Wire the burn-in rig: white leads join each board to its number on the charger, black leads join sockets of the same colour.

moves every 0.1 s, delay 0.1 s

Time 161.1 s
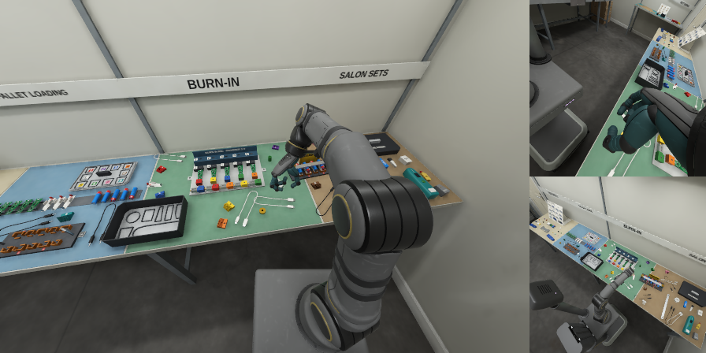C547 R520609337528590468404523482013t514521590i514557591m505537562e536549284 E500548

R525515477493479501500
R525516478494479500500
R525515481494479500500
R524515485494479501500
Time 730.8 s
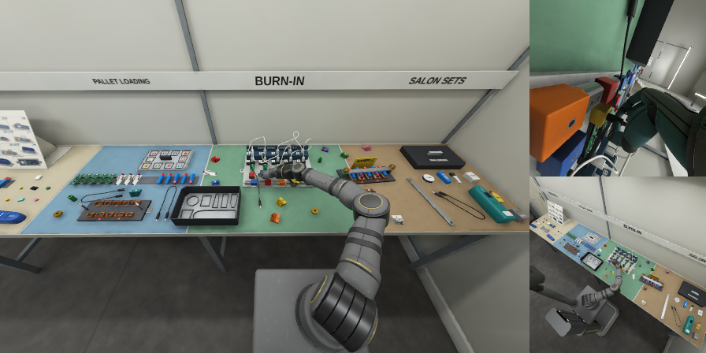C547 R501663411472552581406502466000t512530590i515548592m506538553e576609320 E500548

R501510501
hold
hold
R501506500t505521486i505478483
R500503500t502508496i502491496
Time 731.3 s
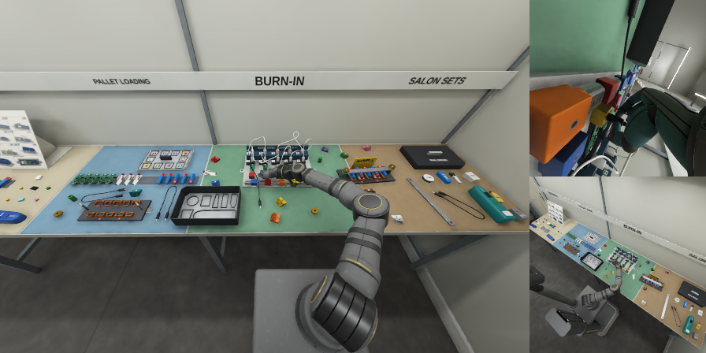C547 R501663411472551581406502466000t512530589i515548592m506538553e576610321 E500548

R500500500t500499500i500501500
R500497500t500499500
R500496501t500498500i499502500
R501494500t500498500i499502500
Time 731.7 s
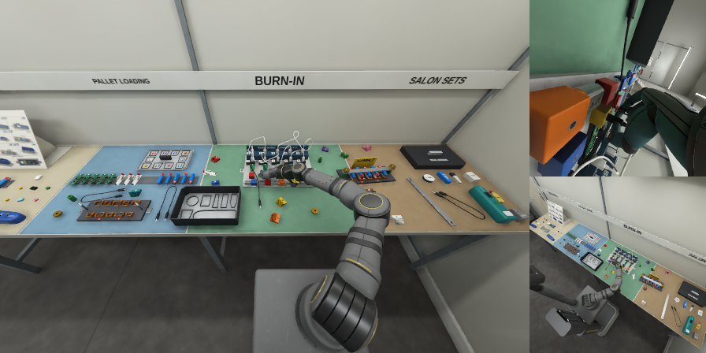C547 R501663410472552581406502466003t512529590i515550592m506538553e576609320 E500548

R502487495t500495500i499506499m500500501
R504480489t502495500m500499504
R505473486496500499500t502497500i500503499m500500505
R505470486491501498500t502500501m500500505
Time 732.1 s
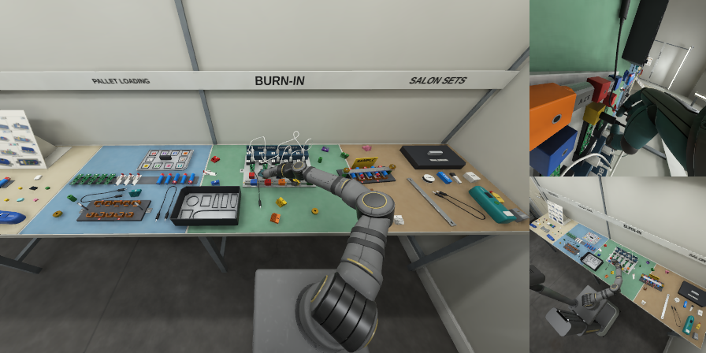C547 R501659409472552581406502466009t512524590i514555592m506538555e578606318 E500548

R504470489485502496500m499500504
R503472491481502496500m499499504
R502473493479503495500m500499503
R502474493478503495500m500500501
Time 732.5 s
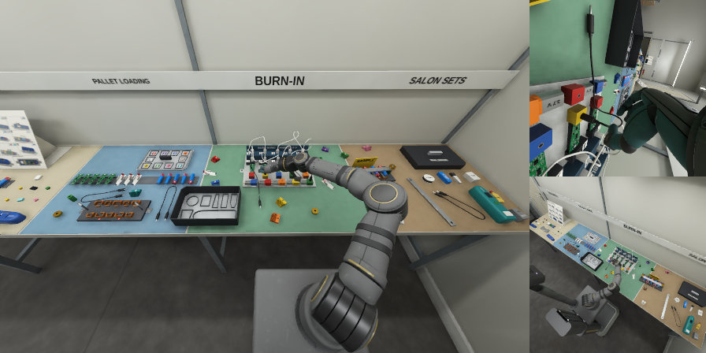C547 R503650404476565572405501468009t514524591i515555591m505537560e575591316 E500548

R501474493478503495500m500500501
R501475491478503495500
R499477489478503495500
R497479487478503495500
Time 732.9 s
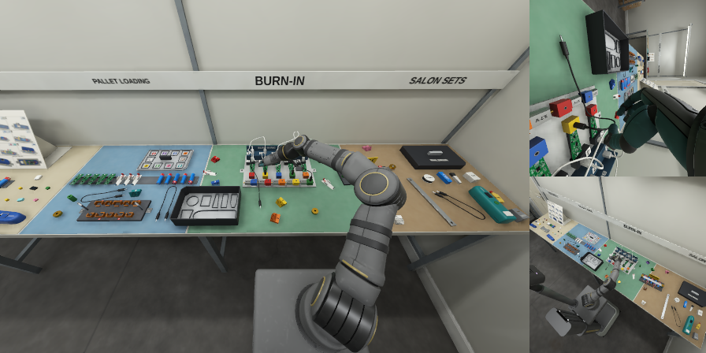C547 R504641401483583553404498471009t514524591i515555591m505537562e566580316 E500548

R495482485478503496500
R494485483478503495500
R493488481478503495500
R492491481478503495500
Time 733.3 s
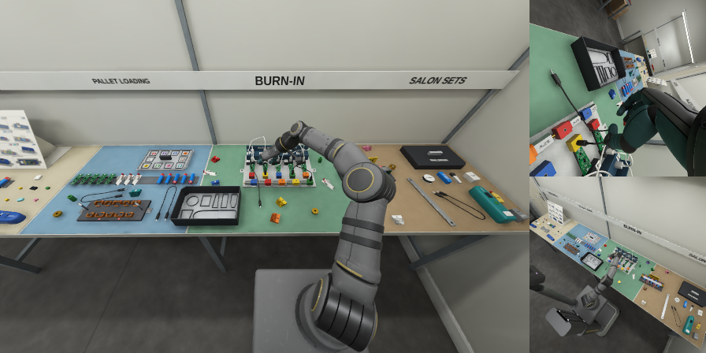C547 R502635395489595529403496476009t514524591i515555591m505537562e558577318 E500548

R491494480478503495500
R490496480478503495500
R489497480478503495500
R490498480478503496500
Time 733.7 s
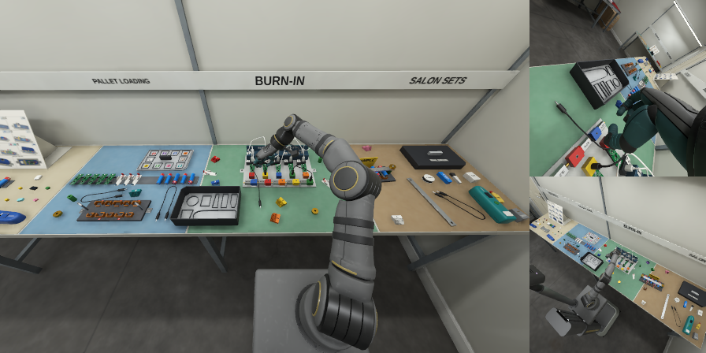C547 R499632387496600503402497480009t514524591i515555591m505537562e552578320 E500548

R490499480478503496500
R490500480478503495500
R489500480478503495500
R489500480478503495500
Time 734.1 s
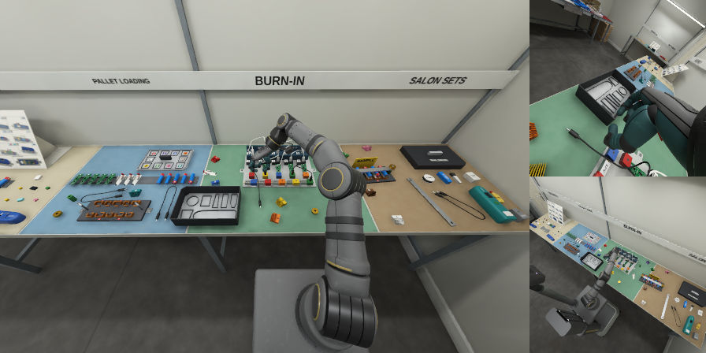C547 R496632379501597476401497485009t514524591i515555591m505537562e546582323 E500548

R490500480479503496500
R491500481480502496500
R494500487486501497500
hold
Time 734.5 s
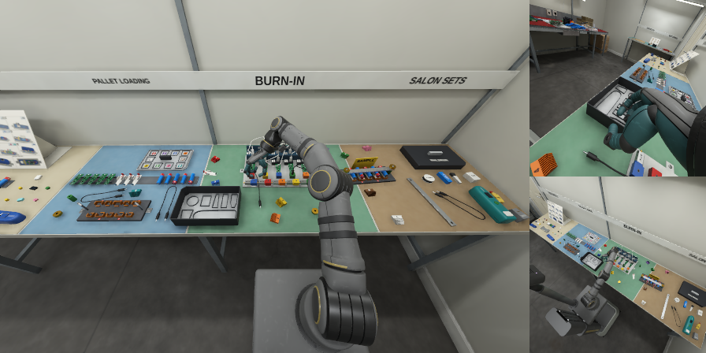C547 R492631371505587451401500489009t514524591i515555591m505537562e542587326 E500548

hold
hold
hold
B504498501
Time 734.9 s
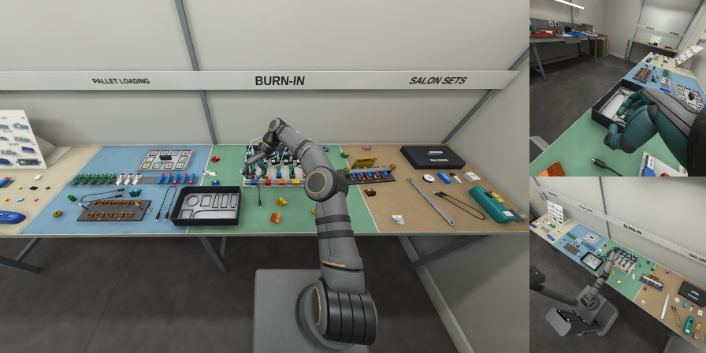C547 R491631369506584446401501489009t514524591i515555591m505537562e541589326 E500548

B514494503
B524489505
B527488505
B519491503
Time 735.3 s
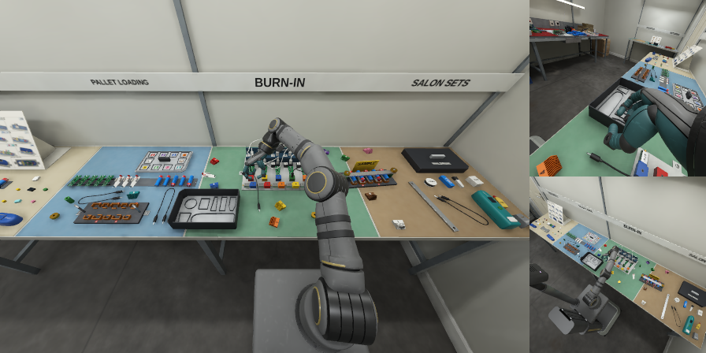C547 R491631369506584446401501489009t514524591i515555591m505537562e540589325 E500548

hold
hold
hold
hold
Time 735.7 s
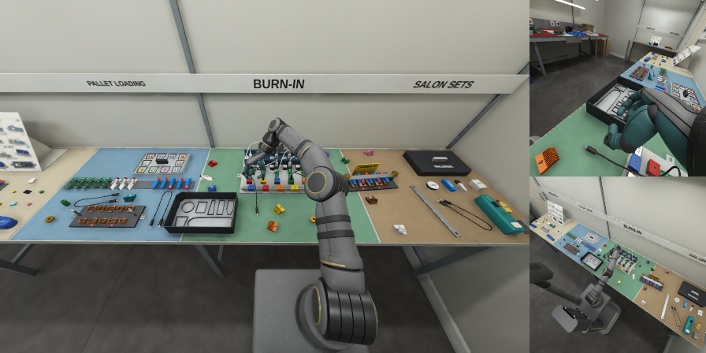C547 R491631369506584446401501489009t514524591i515555591m505537562e541589327 E500548

hold
hold
R501501500
R501507500
R501516500
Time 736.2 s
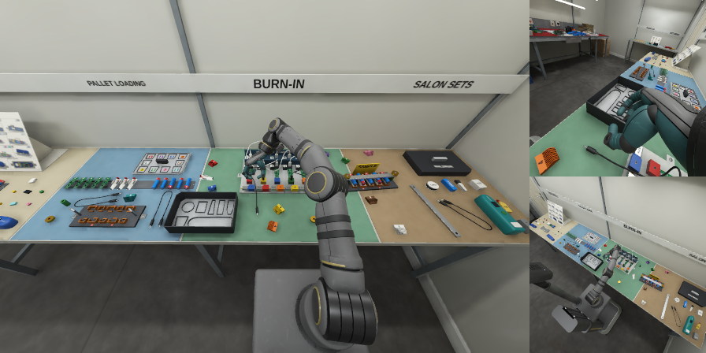C547 R491632369506584446401501489009t514524591i515555591m505537562e541589326 E500548

R501527500
R501536500
R500542500
R500545500500501501500
